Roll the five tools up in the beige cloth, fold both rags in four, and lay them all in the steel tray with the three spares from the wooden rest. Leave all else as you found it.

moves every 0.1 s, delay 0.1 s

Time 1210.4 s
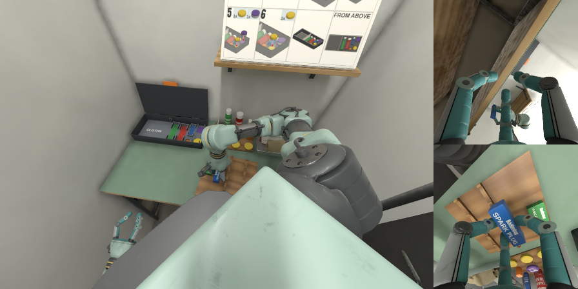C552 R505651328507600499471503596027t500479645i523513646m483507644e569594345 L411682288511500599413451510034t500525647i521488647m478488647e435639183 E458552

R492495532501496499500m509501496e494510497
R494493539502496499500e495510496
R499493546502496500500e498510494
R506493550502497500500m509501497e502509493
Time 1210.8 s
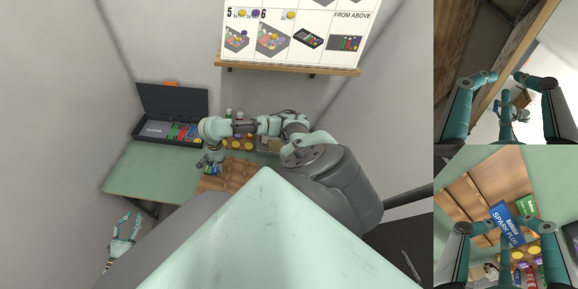C552 R502650339508600500467503594027t500479645i523513646m484508644e567597344 L411682288511500599413451510034t500525647i521488647m478488647e435638183 E458552

R514493553502497500500e505509492
R523494554503498499500t500504498e509509490
R533495553503498499500e513509488
R541496549503499499500e517509486
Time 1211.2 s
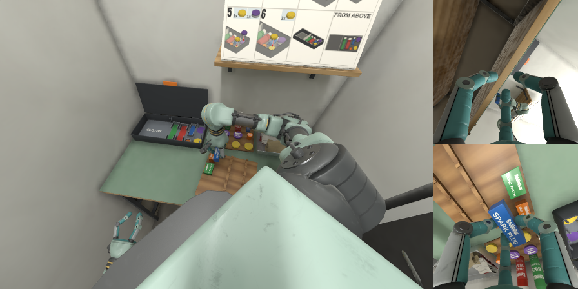C552 R505648355508600501464501593027t500479644i523513646m484508644e569599341 L411682288511500599413451510034t500525647i521488647m478488647e435639183 E458552

R548497545m507497497e520509484
R553498539502500499500e521509482
R556499533502500499500e521509480
R558500527503501499500t500505498m508499497e521509479
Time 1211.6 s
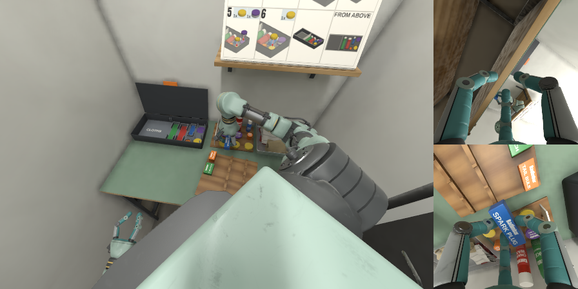C552 R519647373508600504462500592027t500479644i523513646m483507644e576601339 L412681289510500600413451509034t500525647i521488647m478488647e437638184 E458552

R558501521e520510478
R558501516502501498500i487492494m509500497e519510478
R556501512502501498500e516510478
R554501508e514510479
